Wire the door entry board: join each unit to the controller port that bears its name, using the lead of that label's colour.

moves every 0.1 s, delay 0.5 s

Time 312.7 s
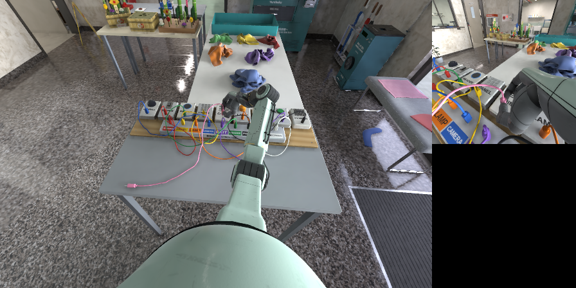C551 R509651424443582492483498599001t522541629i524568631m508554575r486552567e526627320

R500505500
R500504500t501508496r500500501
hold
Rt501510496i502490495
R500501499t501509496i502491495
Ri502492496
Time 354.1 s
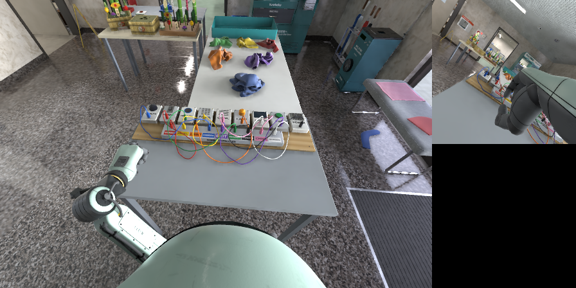C551 R427643346504587548508451587009t523536629i523577631m508552589r487548580e481664256

hold
hold
hold
hold
hold
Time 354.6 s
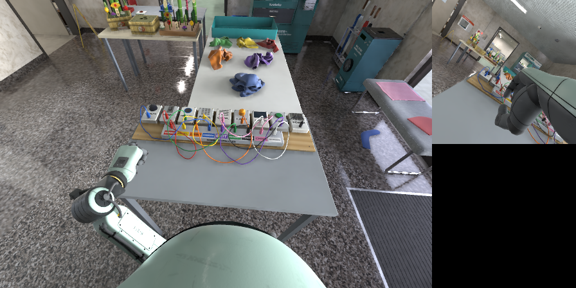C551 R427643346504588548508452587009t523536629i523577631m508552589r487548580e481664256

hold
hold
hold
hold
hold
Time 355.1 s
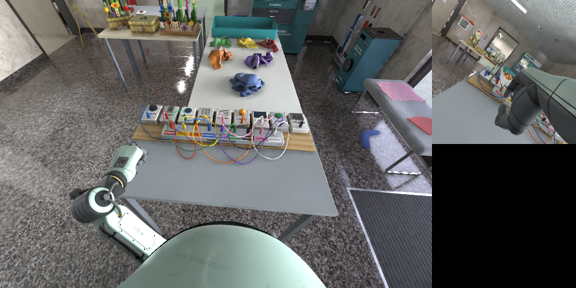C551 R427643346504588548508452587009t523536629i523577631m508552589r487548580e481664256

done
